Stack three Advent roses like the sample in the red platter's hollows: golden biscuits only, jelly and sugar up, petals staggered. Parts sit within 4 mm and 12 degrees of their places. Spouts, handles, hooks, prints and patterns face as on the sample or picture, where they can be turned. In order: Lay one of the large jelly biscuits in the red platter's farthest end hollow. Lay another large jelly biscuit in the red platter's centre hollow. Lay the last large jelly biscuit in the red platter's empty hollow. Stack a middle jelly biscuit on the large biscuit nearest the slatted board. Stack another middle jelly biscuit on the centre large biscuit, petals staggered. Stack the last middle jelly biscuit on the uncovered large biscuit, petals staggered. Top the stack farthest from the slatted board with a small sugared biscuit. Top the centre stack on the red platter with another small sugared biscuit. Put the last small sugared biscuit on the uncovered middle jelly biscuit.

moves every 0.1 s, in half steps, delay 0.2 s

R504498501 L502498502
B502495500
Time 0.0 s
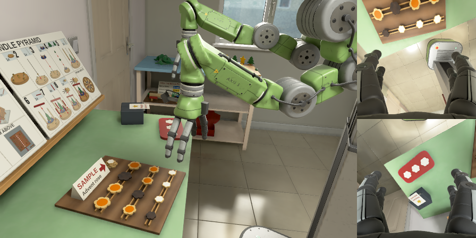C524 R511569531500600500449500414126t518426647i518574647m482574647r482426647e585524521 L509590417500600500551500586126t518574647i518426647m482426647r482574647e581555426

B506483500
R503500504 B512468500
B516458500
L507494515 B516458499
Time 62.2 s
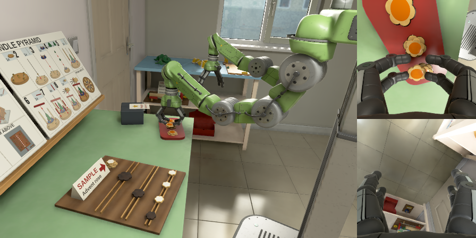C524 R552609628500600500407500462126t518426647i518574647m482574647r482426647e605566575 L497631538502600498596498473023t519522629i518483629m482479630r482523630e551593487

L502506591504514501500
L499514565502514502500
L499520539502514502500
L499520514
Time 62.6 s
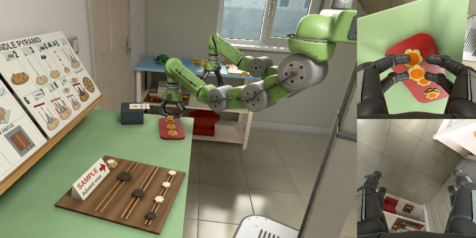C524 R552609628500600500407500462126t518426647i518574647m482574647r482426647e605566575 L498632559502600498593498464023t519522629i518483629m482479630r482523630e548584502

L498516500
L499510496
L501508496502500500500
hold
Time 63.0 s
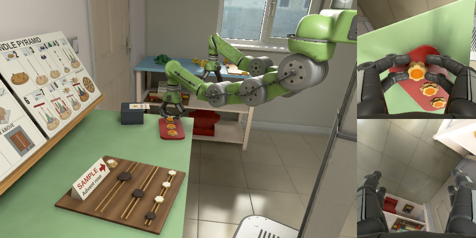C524 R552609628500600500407500462126t518426647i518574647m482574647r482426647e605566575 L497636563501600499591498459023t519522629i518483629m482479630r482523631e547581505

L499500496
hold
hold
hold
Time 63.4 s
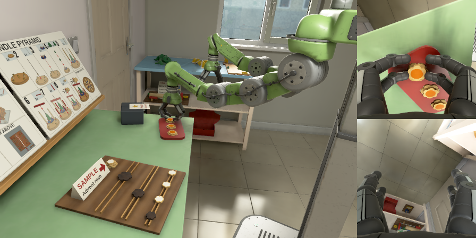C524 R553609628500600500407500462126t518426647i518574647m482574647r482426647e605566575 L497637563501600499591498459023t519522629i518483629m482479630r482523631e547582505

hold
L503498493
L503498491
L501498492
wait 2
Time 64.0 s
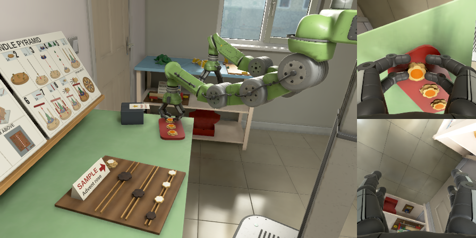C524 R553609628500600500407500462126t518426647i518574647m482574647r482426647e605566575 L497637562501600499591498459023t519522629i518483629m482479630r482523631e547582504

hold
Lm500504499
L501500496t500502500i500497500m500501499r500498499
Lt500504501i500492501m500496500r500502500
L501498496t500505501i500490501m500494500r500504500
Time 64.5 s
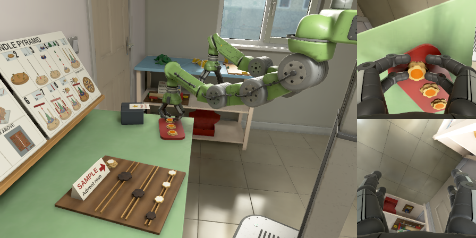C524 R553609628500600500407500462126t518426647i518574647m482574647r482426647e605566575 L497637562501600499591498459023t519522629i518483629m482479630r482523630e547582504

L502490498r500505500
L503480493r500503500
L502472479500498500500
L502470457500496500500
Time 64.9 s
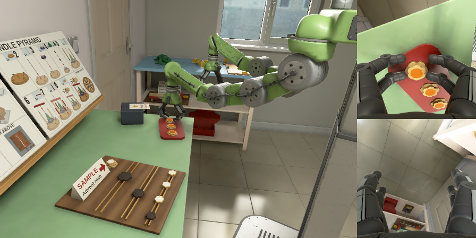C524 R552609628500600500407500462126t518426647i518574647m482574647r482426647e605566575 L497637562501600499591498459037t519527630i518474630m482474630r482527630e547582504

L504474430500494500500
L506482408500494500500
L505492391500494500500
L506498383
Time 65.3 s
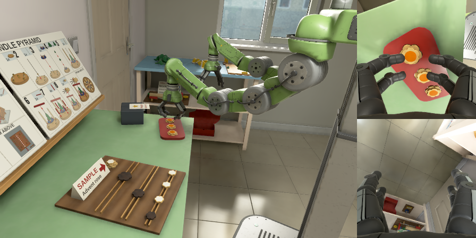C524 R553609628500600500407500462126t518426647i518574647m482574647r482426647e605566575 L498631552501600500592499462039t519527630i518473630m482473630r482527630e548587499

L505500381498494498500
L505500381498494498500
L505500381498494498500
L505500379498494498500
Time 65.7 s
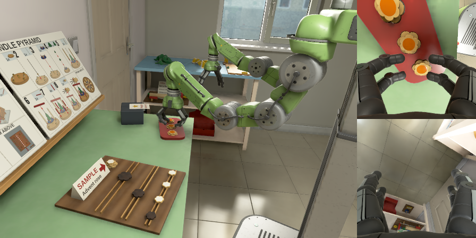C524 R552609628500600500407500462126t518426647i518574647m482574647r482426647e605566575 L498631529500600501594500465039t519527630i518473630m482473630r482527630e553596485

L505500379498494500500
L505500381498496500500
L504500384498496498500
L503500382498494498500
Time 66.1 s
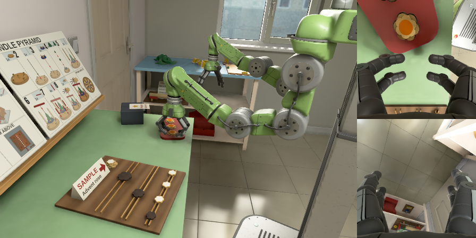C524 R552609628500600500407500462126t518426647i518574647m482574647r482426647e605566575 L499631505500600501595500469039t519527630i518473630m482473630r482527630e561596470

L505500381498494500500
L505500381498494500500
L505500381498494498500
L506502383498494498500
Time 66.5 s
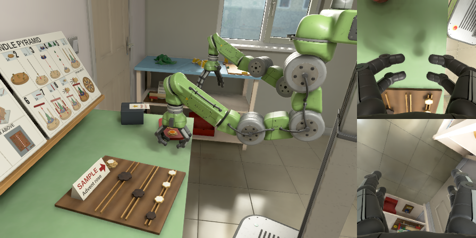C524 R552609628500600500407500462126t518426647i518574647m482574647r482426647e605566575 L500630481500600501596500472039t519527630i518473630m482473630r482527630e568596459

L504506387498494500500
L504510398498494500500
L504518422
L503524449498496500500
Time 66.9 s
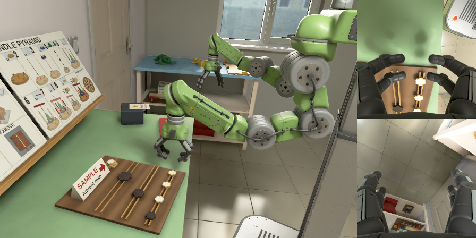C524 R552609628500600500407500462126t518426647i518574647m482574647r482426647e605566575 L501631458500600501597501477039t519527630i518473630m482473630r482527630e572596451

L502518475498496500500
L503506491
hold
hold
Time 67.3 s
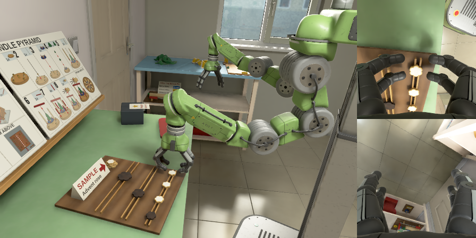C524 R552609628500600500407500462126t518426647i518574647m482574647r482426647e605566575 L501635449500600500598500479039t519527630i518473630m482473630r482527630e573599449

hold
hold
L500500500
L500500502
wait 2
